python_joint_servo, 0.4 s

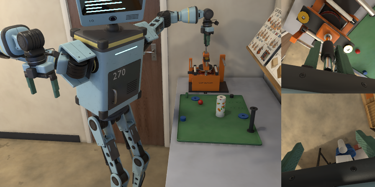R joints 71 138 -40 128 -54 98 -102, 126 -498 1234, 0 1 -100, 97 26 1, 110. L joints 56 111 -51 70 104 -91 -162, 194 773 1137, 0 1 -100, 80 -61 0, 31. Torso joints 506. Base. Camera 1004 -939 1627, -59 68 -43, 77 63 -7
right.servo_j([1.241, 2.403, -0.691, 2.241, -0.949, 1.705, -1.780])
right.gripper.move(0.110)
left.servo_j([0.980, 1.931, -0.890, 1.224, 1.819, -1.597, -2.836])
left.gripper.move(0.031)
torso.move(0.506)
base.move(0.000, 0.000, 0.000)

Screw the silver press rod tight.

left.servo_j([0.939, 1.932, -0.877, 1.219, 1.838, -1.588, -2.277])
